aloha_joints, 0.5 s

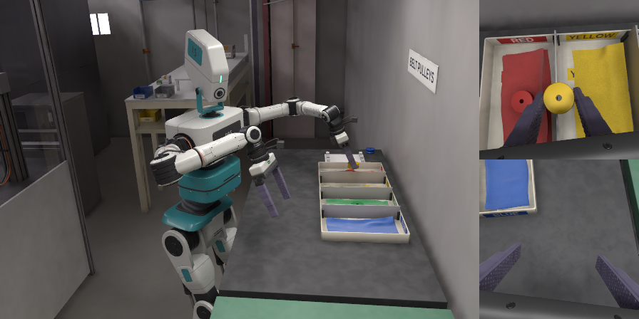R joints 107 54 -89 118 -93 86 55, 481 -203 166, 38 6 -92, 16 -99 0, 128. L joints 93 66 -86 103 -109 86 66, 535 406 101, 35 20 -91, 49 -87 0, 49. Torso joints 372. Base. Camera 1093 -1391 844, -51 78 -36, 85 53 -5
[1.619, 1.157, -1.501, 1.794, -1.907, 1.505, 1.144, 0.38, 1.865, 0.939, -1.547, 2.056, -1.625, 1.493, 0.968, 1.00, 0.372, 0.000, 0.000, 0.000]

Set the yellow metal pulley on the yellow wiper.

[1.618, 1.006, -1.531, 1.761, -1.920, 1.483, 1.185, 0.31, 1.865, 0.940, -1.547, 2.055, -1.624, 1.493, 0.966, 1.00, 0.372, 0.000, 0.000, 0.000]
